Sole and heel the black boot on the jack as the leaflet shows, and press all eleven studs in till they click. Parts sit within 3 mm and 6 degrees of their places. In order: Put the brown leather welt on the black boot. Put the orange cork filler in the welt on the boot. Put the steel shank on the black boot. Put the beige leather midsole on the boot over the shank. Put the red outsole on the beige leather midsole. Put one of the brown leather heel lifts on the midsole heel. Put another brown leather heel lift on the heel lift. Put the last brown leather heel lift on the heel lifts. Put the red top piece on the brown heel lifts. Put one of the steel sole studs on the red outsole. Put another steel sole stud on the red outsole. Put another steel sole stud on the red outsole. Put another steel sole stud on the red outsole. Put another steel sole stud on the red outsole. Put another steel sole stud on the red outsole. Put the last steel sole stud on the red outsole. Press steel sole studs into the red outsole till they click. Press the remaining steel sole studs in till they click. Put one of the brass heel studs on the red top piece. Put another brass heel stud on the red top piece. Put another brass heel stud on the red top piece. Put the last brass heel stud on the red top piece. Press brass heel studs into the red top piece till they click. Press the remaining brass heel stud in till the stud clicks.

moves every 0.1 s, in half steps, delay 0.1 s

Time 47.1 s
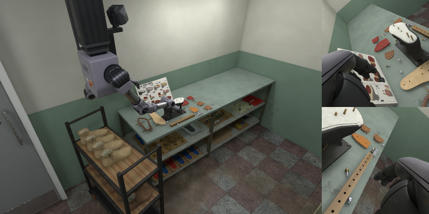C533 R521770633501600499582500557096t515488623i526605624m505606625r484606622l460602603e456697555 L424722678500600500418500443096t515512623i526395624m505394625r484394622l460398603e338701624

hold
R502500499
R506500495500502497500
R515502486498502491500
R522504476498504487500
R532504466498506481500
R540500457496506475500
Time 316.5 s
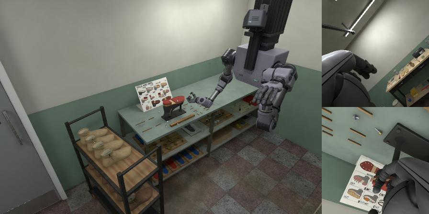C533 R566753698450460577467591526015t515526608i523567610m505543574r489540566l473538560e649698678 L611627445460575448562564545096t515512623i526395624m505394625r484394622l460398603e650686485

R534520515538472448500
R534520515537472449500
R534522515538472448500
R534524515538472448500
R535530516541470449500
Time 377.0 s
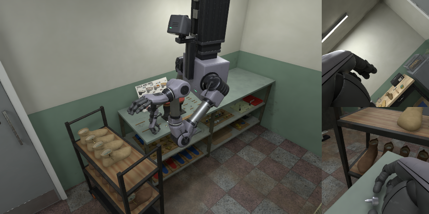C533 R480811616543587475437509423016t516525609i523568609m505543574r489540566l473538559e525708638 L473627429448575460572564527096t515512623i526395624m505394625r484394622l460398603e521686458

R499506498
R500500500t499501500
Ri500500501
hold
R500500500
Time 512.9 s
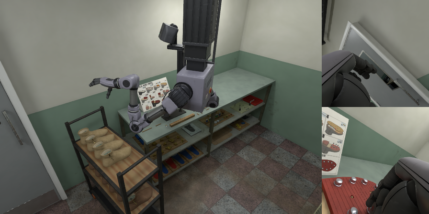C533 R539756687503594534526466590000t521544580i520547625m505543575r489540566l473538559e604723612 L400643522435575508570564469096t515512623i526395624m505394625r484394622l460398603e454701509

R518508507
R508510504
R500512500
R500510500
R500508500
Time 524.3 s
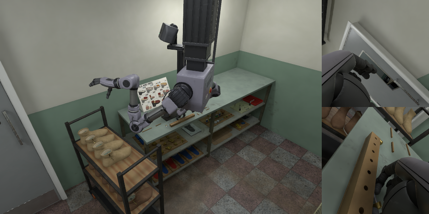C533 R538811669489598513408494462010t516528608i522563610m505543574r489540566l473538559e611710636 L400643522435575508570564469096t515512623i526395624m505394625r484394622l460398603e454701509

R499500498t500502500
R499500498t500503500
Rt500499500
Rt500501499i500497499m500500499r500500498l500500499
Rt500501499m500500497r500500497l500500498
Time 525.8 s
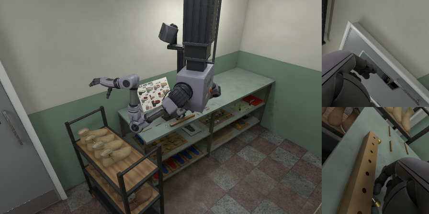C533 R538811669488598516406495465011t516528609i522564610m505544574r489540566l473538559e612710635 L400643522435575508570564469096t515512623i526395624m505394625r484394622l460398603e454701509

R498500504513516500500
R498498504512514503500
R498498504512514503500
R500500503510512503500
hold
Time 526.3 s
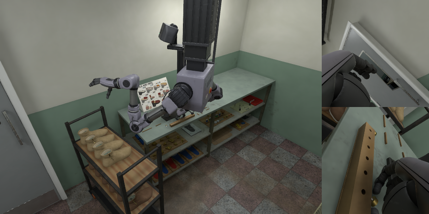C533 R537810671490596528403496477012t515528609i523565610m505544574r489540566l473538560e614712628 L400643522435575508570564469096t515512623i526395624m505394625r484394622l460398603e454701509

R498500501503502500500
hold
hold
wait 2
R500502500
R502506499
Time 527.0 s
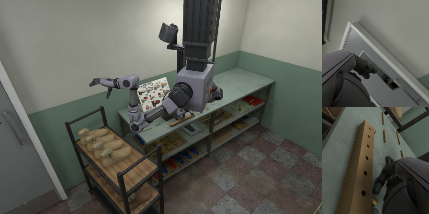C533 R537810671490595529402496479012t515528609i523565610m505544574r489540566l473538560e615713626 L400643522435575508570564469096t515512623i526395624m505394625r484394622l460398603e454701509

R502506499
R500504500
R500500500
hold
hold
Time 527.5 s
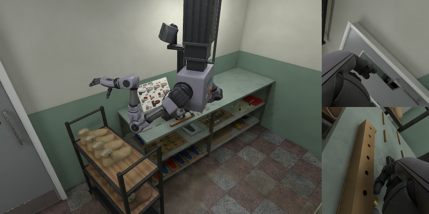C533 R537811671490595529402496479011t515528608i523565609m505544574r489540566l473538560e614713626 L400643522435575508570564469096t515512623i526395624m505394625r484394622l460398603e454701509

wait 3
Rt500504500i500497500
Rt500505500i500495500
Rt500505500
R500502500i500495500
Rt500502500i500495500
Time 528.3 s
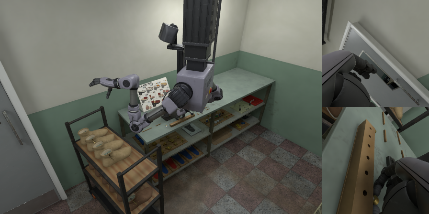C533 R537811671490595529402496479004t515533609i522560609m505544574r489540566l473538560e614713626 L400643522435575508570564469096t515512623i526395624m505394625r484394622l460398603e454701509

Rt500498499i500500501
Rt501501498i500499499m500500499r500500499l500500499
Rt501502498i500499498m500500497r500500497l500500497
Rt501505499i500496499
Rm500500497r500500497
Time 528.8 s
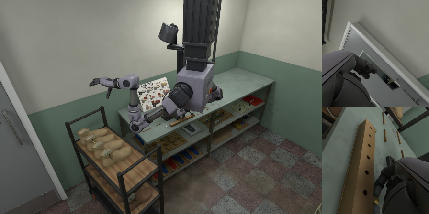C533 R537811671490595529402496479004t516533607i522558608m505544572r489540564l473538558e614713626 L400643522435575508570564469096t515512623i526395624m505394625r484394622l460398603e454701509

R500502500t500503500i500497500m500500497r500500497l500500498
Rt500503499m500500497l500500498
R501502502i500497499m500500497r500500497l500500498
Rt501504499m500500497l500501498
Rm500500497r500501498
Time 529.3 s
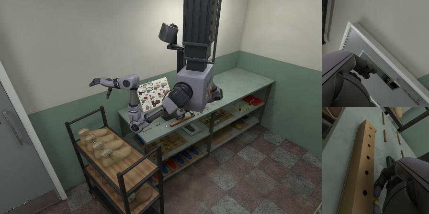C533 R537811671489595529402496479002t515533608i522557609m505544567r489540560l473538554e614713626 L400643522435575508570564469096t515512623i526395624m505394625r484394622l460398603e454701509

Rr500501498l500501498
hold
R500500500
R500496500
R500490500m500501499r500501500l500501500
R500484500t501502499i500498499m500501500r500501501
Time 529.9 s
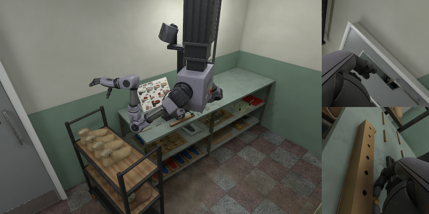C533 R537810671490595529402496479002t515534608i522557609m505544565r488541558l473539552e615713626 L400643522435575508570564469096t515512623i526395624m505394625r484394622l460398603e454701509

R500482500m500500502l500500501
R500480500r500499502l500499502
R500480500
R500480500
R500484500
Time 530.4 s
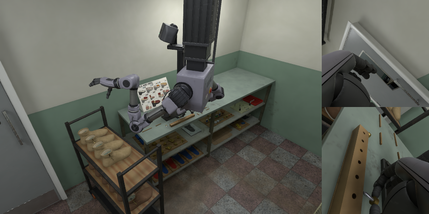C533 R537805671490595529402496479003t515533608i522558609m505544567r488541560l473539554e617710627 L400643522435575508570564469096t515512623i526395624m505394625r484394622l460398603e454701509

R500484500
R500488500
hold
hold
R500500500
hold
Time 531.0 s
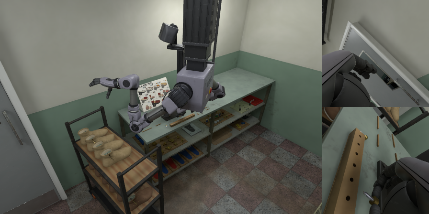C533 R537803671490595529402496479003t515533608i522558609m505544567r488541560l473539554e619709627 L400643522435575508570564469096t515512623i526395624m505394625r484394622l460398603e454701509

R500492500
R499480498
R499468496503502498500
R497458490508504494500
R495454484516506491500
R491458479525510486500
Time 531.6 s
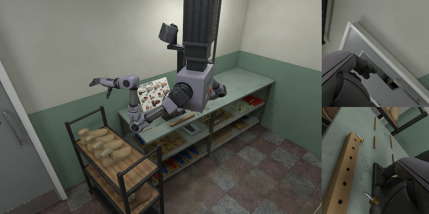C533 R537797670492595532402498480003t515533608i522558609m505544567r488541560l473539554e622706627 L400643522435575508570564469096t515512623i526395624m505394625r484394622l460398603e454701509

R489462478529514485500i500497499m500500501
R484456479532518486500t501504499i500496499
R483438485530520487500i500496498m500500499r500501499l500500499
R483420491529524488500t501505498i500496498l500501499
R482404499526526491500i500496498m500500498r500501498l500501498
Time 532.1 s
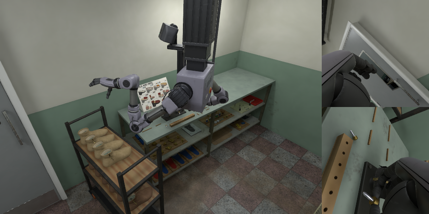C533 R535784666508585553401513494002t515533609i522557610m505544568r488541560l473539554e622712609 L400643522435575508570564469096t515512623i526395624m505394625r484394622l460398603e454701509

R480396503522528496500m500501498
R482392509519528498500
R483392511514528499500
R481392517516530501500
R475398527517530502500
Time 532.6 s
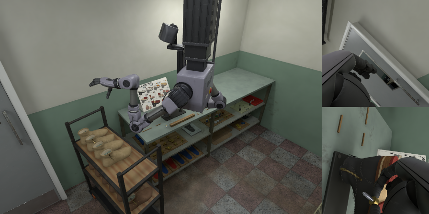C533 R531754668527573562404515523002t515534608i522557609m505545565r488542558l472539552e610720597 L400643522435575508570564469096t515512623i526395624m505394625r484394622l460398603e454701509

R467412543521528504500
R460434560526524505500
R457466576530522507500
R453494586533518507500
R453514584532516506500
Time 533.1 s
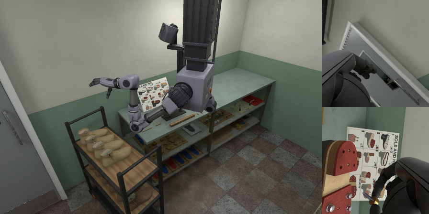C533 R523738680537563568411504545002t515534608i522557609m505545565r488542558l472539552e595727602 L400643522435575508570564469096t515512623i526395624m505394625r484394622l460398603e454701509

R455522572531520501500
R460524553528524497500
R469520529522528493500
R478518507517530489500
R482514493513532488500t501503499i500497499
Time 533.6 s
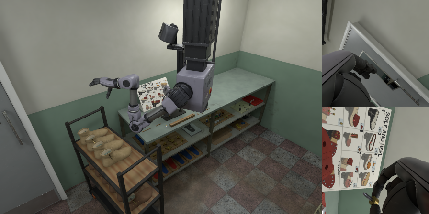C533 R514741696552545573422491562002t515534608i522557609m505545565r488542558l472539552e578731609 L400643522435575508570564469096t515512623i526395624m505394625r484394622l460398603e454701509

R486512485510534487500m500499501r500500501l500500501
R489510483509534486500m500499502
R489510483509534486500i500496498
R489510483509534486500t501504499
R491508484508534487500t501505498i500495497m500500499
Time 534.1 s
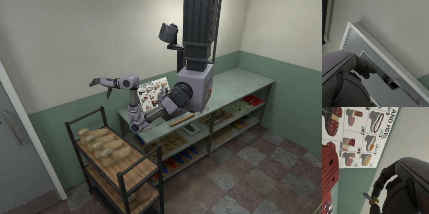C533 R511744692578529555445491583002t515533609i522557610m505544567r488542559l472540553e556731608 L400643522435575508570564469096t515512623i526395624m505394625r484394622l460398603e454701509

R492508486508532487500r500500499l500500499
R493516488506526488500m500501498
R496530491506520491500i500496498
R498534494502512496500
R498530497
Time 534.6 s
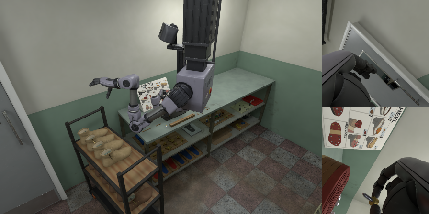C533 R510748688591518537464490593002t515534609i522556609m505545565r488542558l472539552e544728611 L400643522435575508570564469096t515512623i526395624m505394625r484394622l460398603e454701509

R499518498500502500500
R500508500t502503499i500497499
Rt501502499m500499502r500500501l500500501
Rt501503499r500499502l500499502
Rm500499502
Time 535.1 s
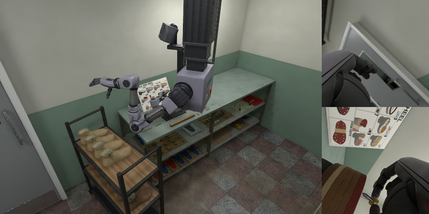C533 R510751687592517535466490593003t515533609i522557609m505545565r488542558l472539552e543728611 L400643522435575508570564469096t515512623i526395624m505394625r484394622l460398603e454701509

R500502500m500500502
R501504502
R500504503
R500506503
R498506501
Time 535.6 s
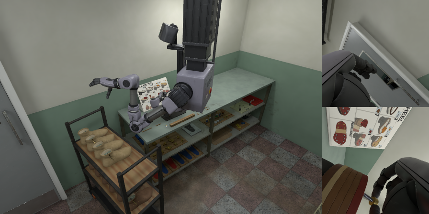C533 R510752688592517536466490593002t515533609i522557609m505544568r488541560l473539554e543728612 L400643522435575508570564469096t515512623i526395624m505394625r484394622l460398603e454701509

R498506501
R498504501
hold
R500502500
hold
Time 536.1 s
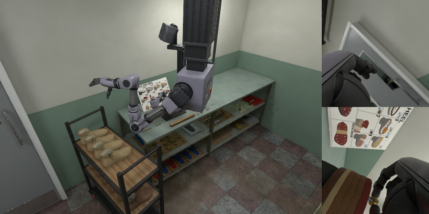C533 R509753688592518536466490593002t515533609i522557609m505544568r488541560l473539554e542728612 L400643522435575508570564469096t515512623i526395624m505394625r484394622l460398603e454701509

R500502500
R500502500
hold
R500502500
hold
R500502500
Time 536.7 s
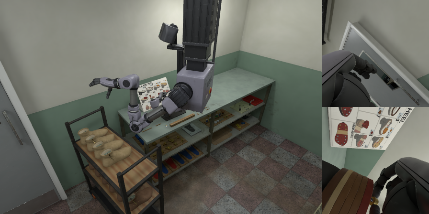C533 R509753688592518536466490593002t515533609i522557609m505544568r488541560l473539554e542728612 L400643522435575508570564469096t515512623i526395624m505394625r484394622l460398603e454701509

R500502500
hold
R500502500
R499504498
R496504498
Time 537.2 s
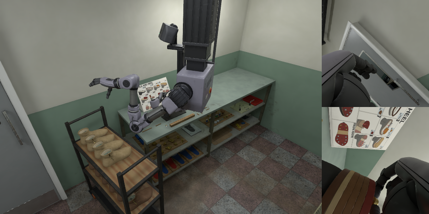C533 R509754688592517536466490593002t515533609i522557609m505544568r488541560l473539554e542728612 L400643522435575508570564469096t515512623i526395624m505394625r484394622l460398603e454701509

R493504498
R492506496
R500500500
hold
hold
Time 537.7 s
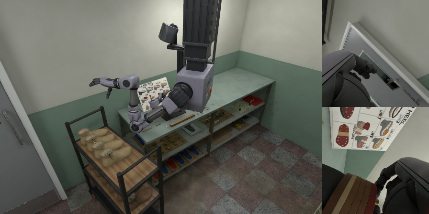C533 R508755688592518536466490593002t515533609i522557609m505544568r488541560l473539554e541727612 L400643522435575508570564469096t515512623i526395624m505394625r484394622l460398603e454701509

hold
hold
hold
hold
R499502498
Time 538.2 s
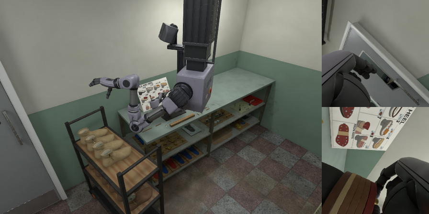C533 R509755688592518536466490593002t515533609i522557609m505544568r488541560l473539554e541727612 L400643522435575508570564469096t515512623i526395624m505394625r484394622l460398603e454701509

R498504497
R495506496
R494508495
R502498499
R506496501
